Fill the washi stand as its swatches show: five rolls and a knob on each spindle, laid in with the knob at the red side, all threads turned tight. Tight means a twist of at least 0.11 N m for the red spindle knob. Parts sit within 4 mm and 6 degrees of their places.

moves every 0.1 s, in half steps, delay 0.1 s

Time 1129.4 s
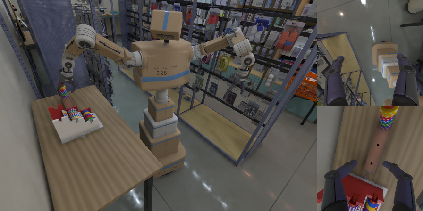C537 R345657482465594503557519580063t500460646i500539646e409558459 L625635462500600500410500457126t500575646i500426647e623560516

R464518559532496523500e493552464
R464518559531494524500e488548473
R464518557529494525500e486544483
R467520554528492524500
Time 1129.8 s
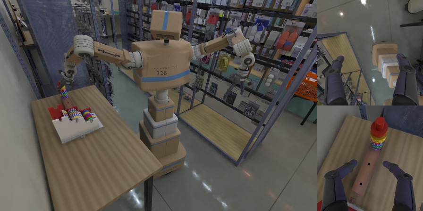C537 R336661494450584523552508585063t500460646i500539646e407567453 L625635462500600500410500457126t500575646i500426647e623561516

R475522539520494517500
R485524526513496512500
R493516514
R499506508503500503500
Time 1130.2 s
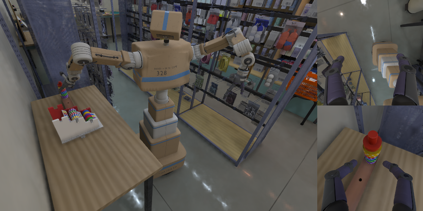C537 R330666503439572533548501588063t500460646i500539646e402576452 L625635462500600500410500457126t500575646i500426647e623561516

hold
hold
hold
R491504508t500505500i500495500
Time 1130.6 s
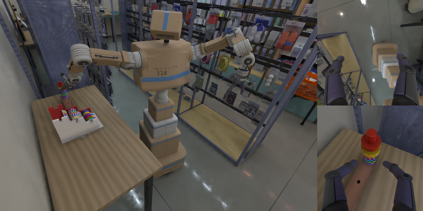C537 R330667504438571534548500588063t500460646i500539646e402577452 L625635462500600500410500457126t500575646i500426647e623561516

R481512511
R473518518t500505500i500495500
R471520519500500500500t500505500i500495500
R479514515t500505500i500495500
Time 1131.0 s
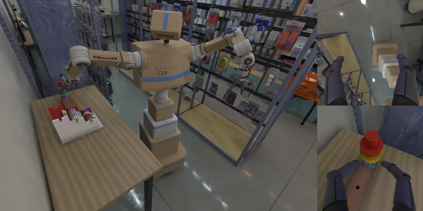C537 R326670506438571534548500588053t500465646i500535646e399580454 L625635462500600500410500457126t500575646i500426647e623561516

R486506509t500505500i500495500
Rt500505500i500495500
R500498503t500505500i500495500
Rt500505500i500495500
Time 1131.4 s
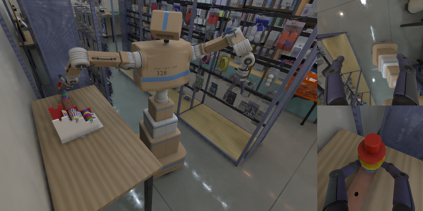C537 R323672507438571534548500588041t500471646i500529646e396583456 L625635462500600500410500457126t500575646i500426647e623561516

Rt500503499i500495499
R500494503t500509497i500486496
R500478503t500515495i500477493
R499456496499500498500t500516495i500476492
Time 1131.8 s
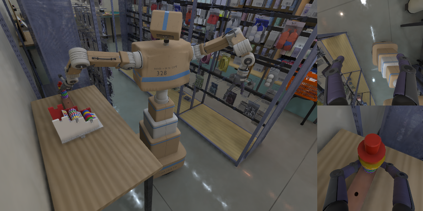C537 R323671508438571534548500588038t500473646i500527646e396583456 L625635462500600500410500457126t500575646i500426647e623561516

R494438474492502494500t500517495i500475492
R489430449487504488500
R484436425479506481500
R484444409472506476500
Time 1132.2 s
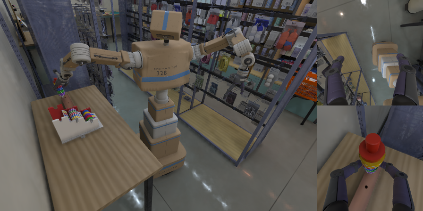C537 R321659500443577530550503587037t500474646i500527646e400576454 L625635462500600500410500457126t500575646i500426647e623561516

R487450407469506476500
R492452407469504476500
R500454411469504476500
R507452413468502477500
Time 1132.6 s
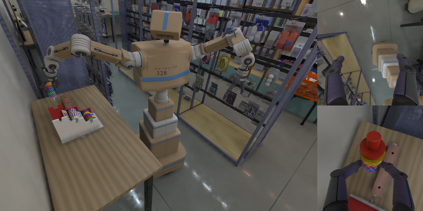C537 R319650479459590514555512583037t500474646i500527646e401567459 L625635462500600500410500457126t500575646i500426647e623561516

R516452416468502477500
R522454421468502477500
R529452423466500479500
R536454425465500480500
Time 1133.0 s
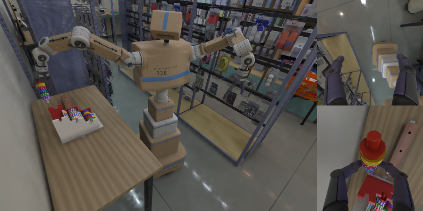C537 R323641460474596493559522578036t500474646i500527646e398561470 L625635462500600500410500457126t500575646i500426647e623561516

R546456427465498480500
R553460429465498480500
R561474433465496480500e499488527
R568490438465494480500e500490518
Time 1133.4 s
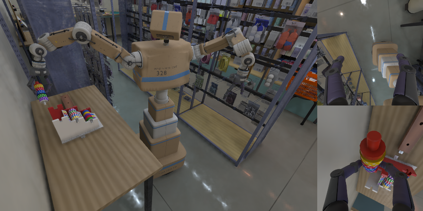C537 R333633444488594469562532572036t500474646i500527646e398556480 L625635462500600500410500457126t500575646i500426647e623561516

R577502440463494481500e503490513
R583510443463494481500
R588514449466494484500
R585516457470492486500
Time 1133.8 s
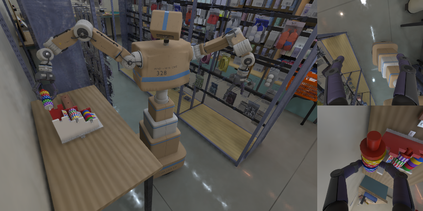C537 R349634430501584445564541565036t500474646i500527646e399554483 L625635462500600500410500457126t500575646i500426647e623561516

R565520471478494490500
R540520485486496493500
R517512496493498498500
R508506501
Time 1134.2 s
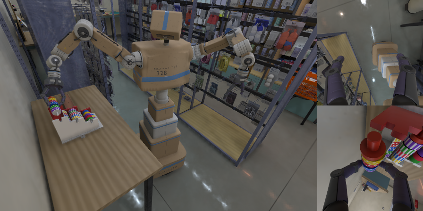C537 R361639423508575434564546561036t500474646i500527646e399553484 L625635462500600500410500457126t500575646i500426647e623561516

hold
hold
hold
hold
R503508503
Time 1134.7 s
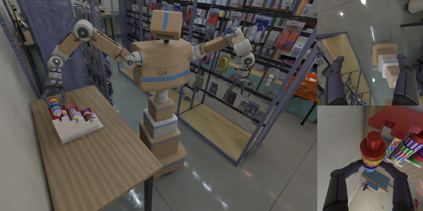C537 R361639423508575434564547561036t500474646i500527646e399554483 L625635462500600500410500457126t500575646i500426647e623561516

R506518500
R506520498
R506518498497500497500
R503516500492500494500
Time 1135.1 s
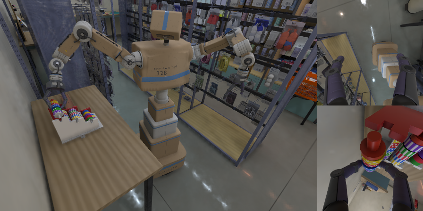C537 R362643423508575434564547561036t500474646i500527646e398555482 L625635462500600500410500457126t500575646i500426647e623561516

R498516504488500489500
R498518507488500489500
R498520507489500491500
R501520504493500495500
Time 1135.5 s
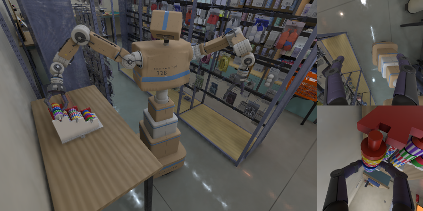C537 R362647423513569429567547558036t500474646i500527646e393561485 L625635462500600500410500457126t500575646i500426647e623561516

R501520504
R501516504
R501510504
hold
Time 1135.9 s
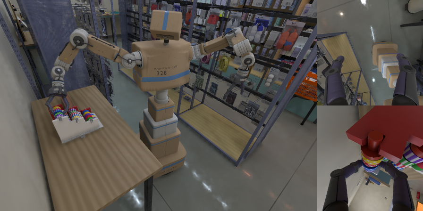C537 R362652423514567427568547556036t500474646i500527646e390566486 L625635462500600500410500457126t500575646i500426647e623561516

R500500503
R500498503
hold
Rt500512497i500480494
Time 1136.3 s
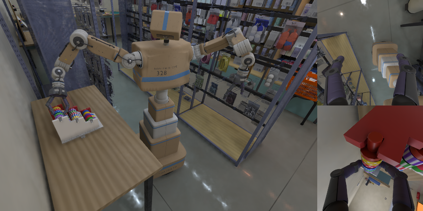C537 R362653423514567427568547556036t500474646i500527646e389567486 L625635462500600500410500457126t500575646i500426647e623561516

Rt500504499i500493498
Rt500499500i500501500
Rt500497500i500503500
Rt500495500i500505500
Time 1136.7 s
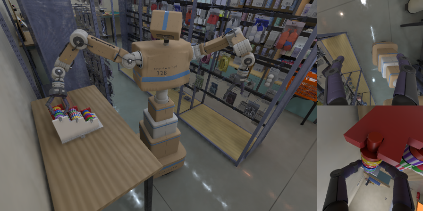C537 R362653423514567427568547556039t500473646i500528647e389567486 L625635462500600500410500457126t500575646i500426647e623561516

Rt500486500i500513500
Rt500489500i500510500
hold
hold
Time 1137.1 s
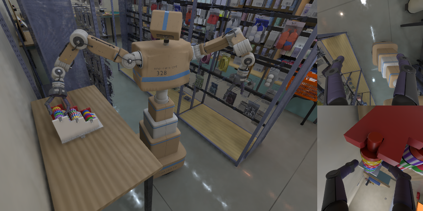C537 R362653423514567427568547556061t500461646i500538647e389567486 L625635462500600500410500457126t500575646i500426647e623561516

hold
R503494503
R509478508
R517458514
R522430520
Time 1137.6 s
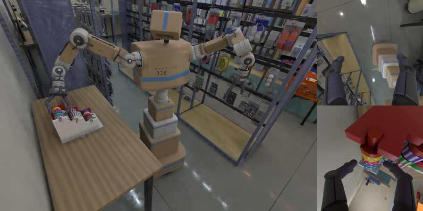C537 R363650423514567427568547556064t500460646i500540647e390565486 L625635462500600500410500457126t500575646i500426647e623561516

R520410517e540440513
R499406498499500498500e530458511
R473414478
R467436473
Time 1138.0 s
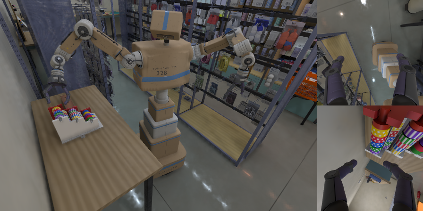C537 R364633424514567427568547556064t500460646i500540647e397554489 L625635462500600500410500457126t500575646i500426647e623561516

R472456479
R487476490
hold
hold
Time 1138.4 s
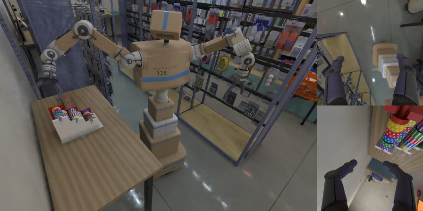C537 R359625420515567427568546556064t500460646i500540647e397554490 L625635462500600500410500457126t500575646i500426647e623561516

R500498503
hold
hold
hold
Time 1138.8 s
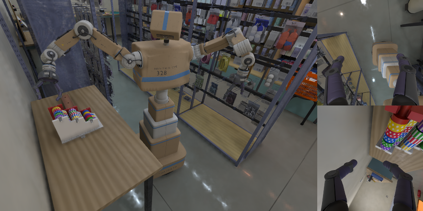C537 R359626420515567427568547556064t500460646i500540647e397555491 L625635462500600500410500457126t500575646i500426647e623561516

hold
hold
hold
hold
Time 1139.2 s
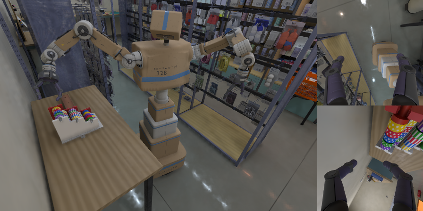C537 R359626420515567427568547556064t500460646i500540647e397555491 L625635462500600500410500457126t500575646i500426647e623561516

hold
hold
hold
hold
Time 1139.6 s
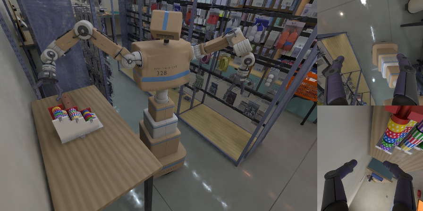C537 R359626420514567427568547556064t500460646i500540647e397555490 L625635462500600500410500457126t500575646i500426647e623561516

done
